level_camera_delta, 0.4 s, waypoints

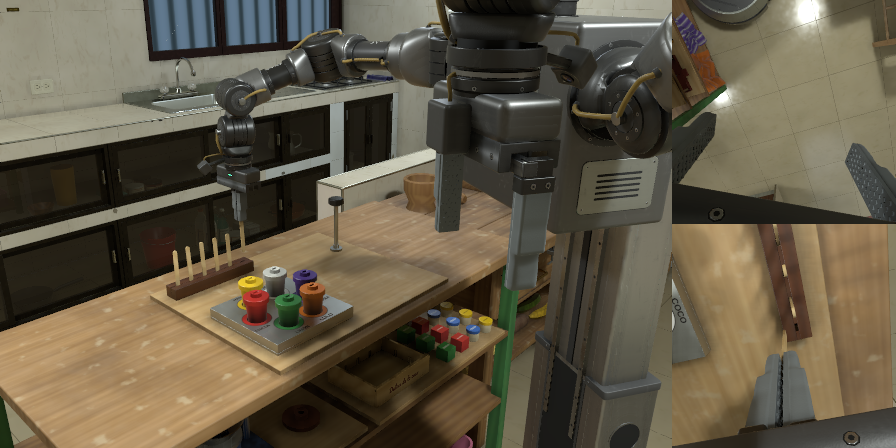R -234 507 1433, -1 100 0, -73 -1 69, 2. L 115 186 462, 0 100 0, 27 0 -96, 110. Base. Camera 677, 0 35 94, 100 0 0

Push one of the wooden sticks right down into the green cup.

R564463363498500501498 L500500499500500500500 B500500500
